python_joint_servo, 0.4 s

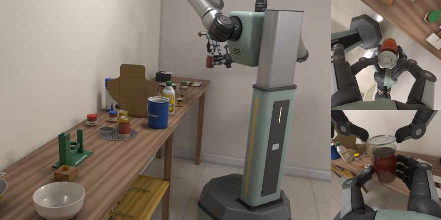R joints 27 58 -52 127 -19 4 143, 454 -5 223, 30 93 -20, 95 -31 0, 47, tips 0 -34 145, 23 30 146, 0 31 147, -23 31 146. L joints 125 9 -111 102 -69 37 -15, 451 1 286, -10 3 -99, 95 -30 -11, 39, tips 0 33 129, 23 -94 136, 0 -24 131, -23 -94 136. Torso joints 690. Base. Camera -1391 1380 590, 83 -48 -29, -49 -87 4
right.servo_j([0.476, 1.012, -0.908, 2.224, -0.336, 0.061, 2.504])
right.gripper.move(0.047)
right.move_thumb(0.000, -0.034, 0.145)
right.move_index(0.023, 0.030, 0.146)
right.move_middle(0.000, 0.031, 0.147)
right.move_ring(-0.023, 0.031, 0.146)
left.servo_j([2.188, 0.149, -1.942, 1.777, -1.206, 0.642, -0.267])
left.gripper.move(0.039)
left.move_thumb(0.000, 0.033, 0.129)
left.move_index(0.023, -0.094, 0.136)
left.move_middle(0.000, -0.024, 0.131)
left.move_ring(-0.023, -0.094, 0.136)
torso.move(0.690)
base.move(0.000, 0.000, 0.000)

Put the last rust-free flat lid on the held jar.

right.servo_j([0.476, 1.013, -0.907, 2.226, -0.336, 0.061, 2.505])
right.gripper.move(0.032)
right.move_thumb(0.000, -0.001, 0.133)
right.move_index(0.023, 0.013, 0.142)
right.move_middle(0.000, 0.012, 0.142)
right.move_ring(-0.023, 0.012, 0.142)
left.servo_j([2.165, 0.150, -1.952, 1.783, -1.197, 0.616, -0.263])
left.gripper.move(0.040)
left.move_thumb(0.000, 0.033, 0.130)
left.move_middle(0.000, -0.025, 0.131)
left.move_ring(-0.023, -0.095, 0.137)
